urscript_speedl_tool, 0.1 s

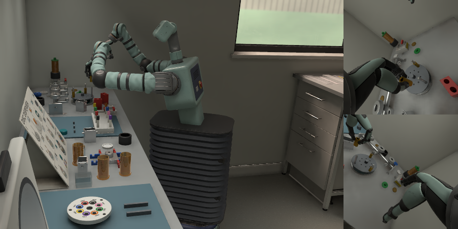R -403 469 2442, 0 100 0, -96 0 -27, 81, tips 13 -10 103, 18 89 104, 3 90 105. L -438 540 2185, 1 100 -1, 83 -1 -56, 8, tips 13 -28 104, 20 -48 105, 6 -49 105. Base. Camera 713, 2 32 95, 100 -6 0

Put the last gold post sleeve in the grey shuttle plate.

speedl(in_tool([-0.005, -0.002, 0.002, 0.00, 0.00, 0.00]), a=5) # right
rq_move(0) # right
set_thumb([0.000, 0.000, 0.000]) # right
set_index([0.000, 0.000, 0.000]) # right
set_middle([0.000, 0.000, 0.000]) # right
speedl(in_tool([0.043, -0.029, 0.079, 0.00, 0.00, 0.00]), a=5) # left
rq_move(255) # left
set_thumb([0.000, 0.000, 0.000]) # left
set_index([0.000, 0.000, 0.000]) # left
set_middle([0.000, 0.000, 0.000]) # left
set_base([0.000, 0.000, 0.00])
